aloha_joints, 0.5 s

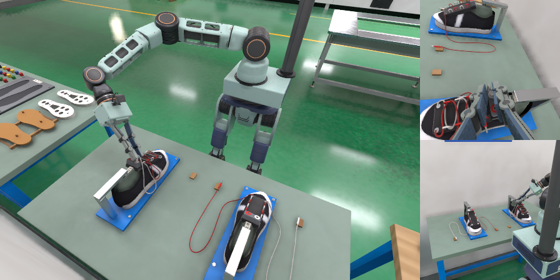R joints 75 82 71 71 -22 67 -126, 583 -215 171, 33 70 -63, 89 -2 45, 12. Torso joints 432. Base. Camera 892 206 698, -64 -30 -71, -44 90 2
[1.303, 1.426, 1.246, 1.236, -0.391, 1.166, -2.194, 0.09, 0.432, 0.000, 0.000, 0.000]

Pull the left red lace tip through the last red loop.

[1.351, 1.365, 1.247, 1.299, -0.395, 1.138, -2.167, 0.09, 0.432, 0.000, 0.000, 0.000]
